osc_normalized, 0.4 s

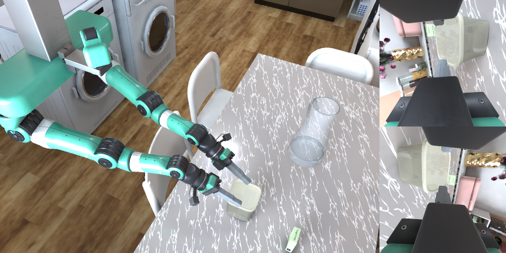R 732 -51 116, 86 14 -50, 50 1 87, 0. L 730 46 116, 86 -9 -50, -50 -1 -87, 0. Base. Camera 826 -607 1115, -30 59 -75, 89 45 0

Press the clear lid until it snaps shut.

[-0.007, -0.003, -0.035, 0.000, 0.000, 0.000, 1.00, -0.012, -0.001, -0.033, 0.000, 0.000, 0.000, 0.99, 0.000, 0.000, 0.000]
